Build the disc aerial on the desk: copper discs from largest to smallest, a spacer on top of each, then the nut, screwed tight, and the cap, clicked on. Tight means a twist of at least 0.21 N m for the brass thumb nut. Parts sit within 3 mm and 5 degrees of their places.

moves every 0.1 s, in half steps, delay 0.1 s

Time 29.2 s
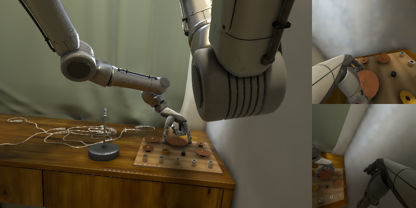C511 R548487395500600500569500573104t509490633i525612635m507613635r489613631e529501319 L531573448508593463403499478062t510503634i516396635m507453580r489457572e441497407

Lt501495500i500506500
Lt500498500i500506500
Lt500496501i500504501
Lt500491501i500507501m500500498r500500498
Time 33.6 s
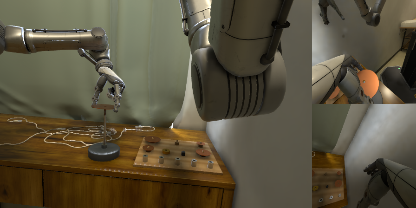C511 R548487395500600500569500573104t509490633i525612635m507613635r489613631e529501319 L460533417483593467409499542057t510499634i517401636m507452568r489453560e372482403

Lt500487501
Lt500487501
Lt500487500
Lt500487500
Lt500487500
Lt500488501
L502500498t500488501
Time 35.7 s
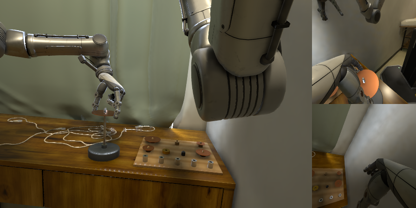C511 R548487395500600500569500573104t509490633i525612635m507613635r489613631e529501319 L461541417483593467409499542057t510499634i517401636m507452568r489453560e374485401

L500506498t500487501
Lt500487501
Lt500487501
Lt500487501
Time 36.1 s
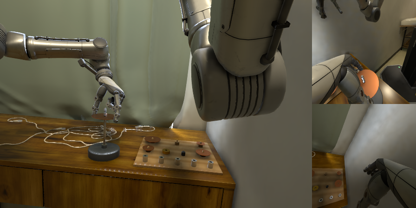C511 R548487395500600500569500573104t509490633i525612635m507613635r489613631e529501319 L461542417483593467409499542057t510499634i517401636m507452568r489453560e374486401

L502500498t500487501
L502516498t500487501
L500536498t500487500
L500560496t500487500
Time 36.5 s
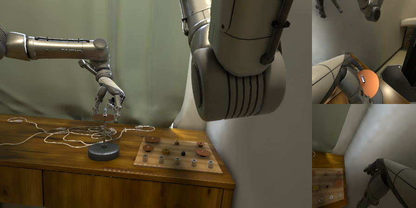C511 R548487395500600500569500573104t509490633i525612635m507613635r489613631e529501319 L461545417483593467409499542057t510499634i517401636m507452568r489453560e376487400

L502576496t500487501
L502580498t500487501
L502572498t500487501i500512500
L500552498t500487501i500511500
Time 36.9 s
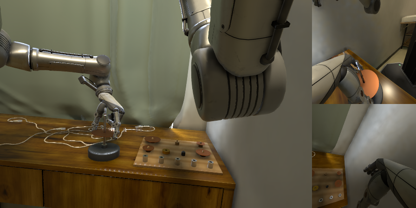C511 R548487395500600500569500573104t509490633i525612635m507613635r489613631e529501319 L461562417483593466409499542057t510500634i517401636m507452568r489453560e381493398

L500532498t500487501
L500514496t500487501
Lt500487501
L500498498t500486501
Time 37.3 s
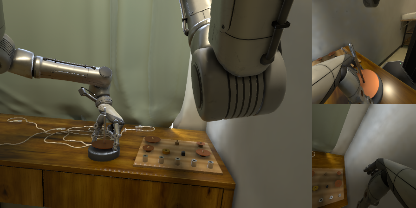C511 R548487395500600500569500573104t509490633i525612635m507613635r489613631e529501319 L461568417483593467409499542057t510500634i516401635m507452568r489453560e382495397

Lt500487501
Lt500489501i500509501
Lt500496500i500503500
Lt500501500i500499500
hold
Lt500501500
Li500499500
Lt500502500i500498500
Lt499506500i500493500m500501503r500501503
Lt499505500i500494500m500501506r500501505
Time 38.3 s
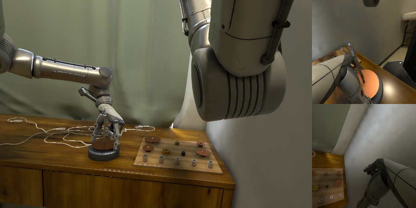C511 R548487395500600500569500573104t509490633i525612635m507613635r489613631e529501319 L461568417483593467409499542064t510505634i516396635m507452569r489453561e382495397

Lt500501500i500497500m500502508r500501506
Li500503500m500500509r500503508
L500482498t501495500i500506500
L500462498t501493500i500509500
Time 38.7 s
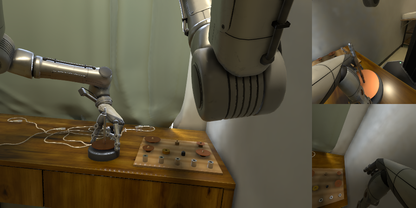C511 R548487395500600500569500573104t509490633i525612635m507613635r489613631e529501319 L461567417483593467409499542063t510504634i516396635m507453579r489457570e382494397

L500436498t502490500i500510500
L502414498t502490500i500510500
L502398502t502490500i500510500e480470518
L502394502t502490500i500510500
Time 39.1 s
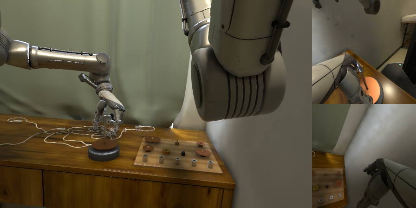C511 R548487395500600500569500573104t509490633i525612635m507613635r489613631e529501319 L461550418483593468409499542045t512492634i516409635m507453580r489457571e377489400

L504394500t502489500i500511500
L510398499t502490500i500511500
L540426496t501491500i500511500
L576458493498500498500t501493500i500505500
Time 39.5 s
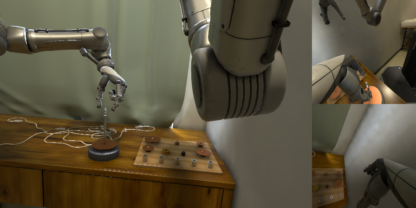C511 R548486395500600500569500573104t509490633i525612635m507613635r489613631e529501319 L465530418483593468409498542026t514480634i516423635m507453580r489457571e376482406

L597484489498502498500t501493500i500504500
L603498486498502498500t499501500i500503500
L599516485t500497499i501509498m500500498r500499499
L593534485500500498500t500499500i500501500m500500501r500500501
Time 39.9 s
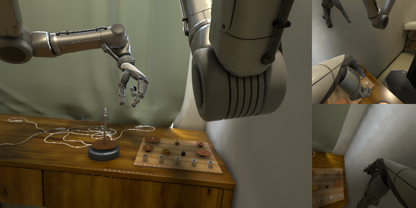C511 R548487395500600500569500573104t509490633i525612635m507613635r489613631e529501319 L486530416484593466410500543019t514476634i517429635m507453580r489457571e394488411

L585552486t500496500m500500501r500500501
L579564489502502496500i499497501m500500501
L575570489t500497500i500504499m500500499r500500499
L573574489502500498500t500500501i499500500m500500499r501500500
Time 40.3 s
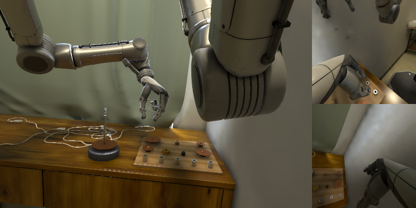C511 R548487395500600500569500573104t509490633i525612635m507613635r489613631e529501319 L504543414484593465410501544015t515472634i517428635m507453580r489457571e411495410

L565578490500500498500t500499500m500500501
L553578491m500500501
L534566495i500499500
L512550497r499500500
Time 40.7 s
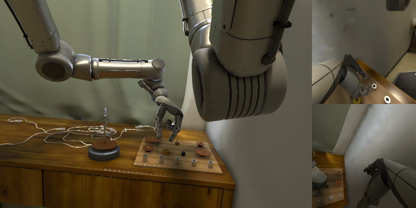C511 R548487395500600500569500573104t509490633i525612635m507613635r489613631e529501319 L516559412484592464411502545015t515471634i516427636m507453580r490457571e426499407

L500528498
hold
hold
L500498498502500500500
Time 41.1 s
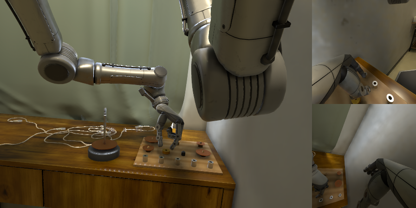C511 R548487395500600500569500573104t509490633i525612635m507613635r489613631e528501319 L516563413485593465410502544015t515471634i516427635m507453580r489457571e426499406

hold
hold
hold
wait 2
L495504486
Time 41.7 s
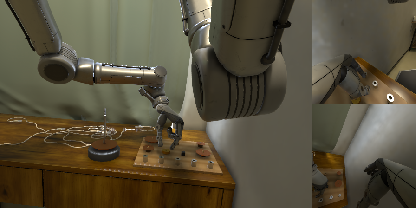C511 R548487395500600500569500573104t509490633i525612635m507613635r489613631e529501319 L516563413485593466410502544015t515471634i516427635m507453580r489457571e426499406

L490510475
L485518469
L483522469
L490522477
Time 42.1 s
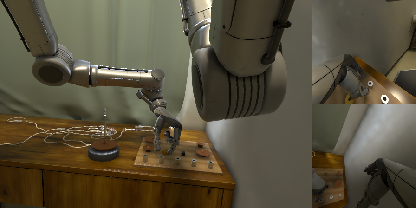C511 R548487395500600500569500573104t509490633i525612635m507613635r489613631e529501319 L513567407485593466410502544015t515471634i516427635m507453580r489457571e423502403

L495522488
L498520496
L500518498
L500510498
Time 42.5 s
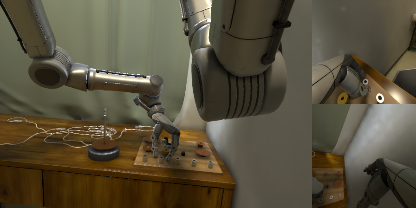C511 R548487395500600500569500573104t509490633i525612635m507613635r489613631e529501319 L513572406485593465410502544015t515471634i516427635m507453580r489457571e423503401

hold
hold
Lt500498500i500504500
Lt501496500i500505500
Li500505500
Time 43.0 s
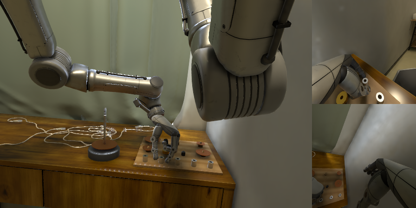C511 R548487395500600500569500573104t509490633i525612635m507613635r489613631e529501319 L513572406485593466410502544011t515469634i516430636m507453580r489457571e424503401

Lt500497500i500505500
Lt500497500i500505500
Li501506500
Lt501497501i501506500
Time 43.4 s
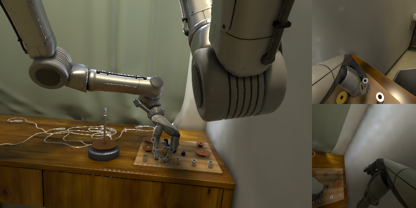C511 R548487395500600500569500573104t509490633i525612635m507613635r489613631e529501319 L513572406485593466410502544006t516466634i517435636m507453580r489457571e424503401

Lt500497499i501504498m500500499
Lt501491497i501508496m500500497r500499497
Lt501486495i502513495m500500496r500500497
L500496496t501486496r500500497
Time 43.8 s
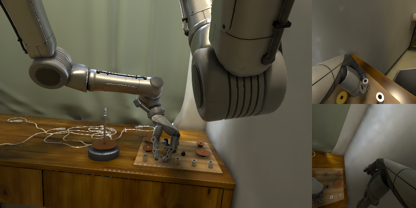C511 R548487395500600500569500573104t509490633i525612635m507613635r489613631e529501319 L513572406485593466410502544004t516465634i517437635m507453578r489456569e424503401

L500488496t501487496m500500497r500500497
L500478498t501487496m500500497r500500497
L500470498t501487496m500500497r500500497
L500466498t501487496m500500497r500499497
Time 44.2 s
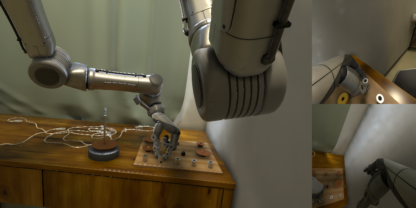C511 R548487395500600500569500573104t509490633i525612635m507613635r489613631e529501319 L513568406485593466410502544004t516465634i517437635m507453574r489456566e422502402

L500468498t501487496m500500497r500499497
L500476496t501487496m500500497r500499497
L500488496t501487496m500500497r500499497
Lt501487496m500500497
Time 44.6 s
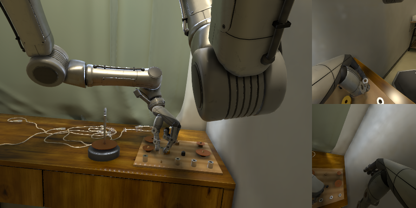C511 R548487395500600500569500573104t509490633i525612635m507613635r489613631e529501319 L513564406485593466410502544004t516465634i517437635m507453570r489455562e421502403

L500498498t501487496m500499497r500499499
hold
L496488498
L486472501
